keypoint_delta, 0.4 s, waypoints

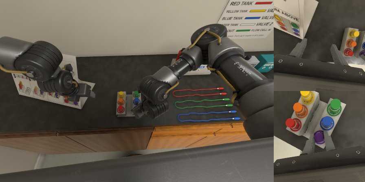R 1 587 286, -33 86 39, 77 0 64, 26. L -249 496 309, 1 94 34, 100 0 -3, 70. Base. Head -7 56. Camera 643, 0 83 56, 100 0 0

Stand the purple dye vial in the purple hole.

R500500500485500488513500511 L499500500 B500500500
